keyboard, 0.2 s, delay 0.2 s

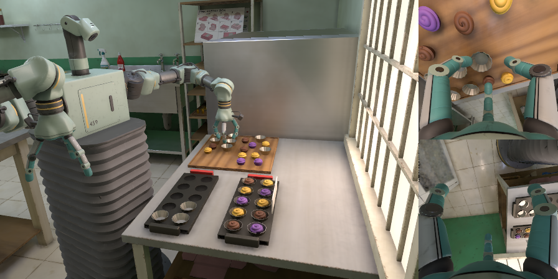R -399 344 758, 0 100 0, 81 0 59, 142, tips 0 -82 147, 71 41 147, -71 41 147. L 51 540 1444, 0 100 -1, -15 -1 -99, 65, tips 0 41 147, 35 -20 147, -35 -20 147. Base. Camera 623, -2 35 94, 100 5 0

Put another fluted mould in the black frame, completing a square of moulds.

L> f1 w1
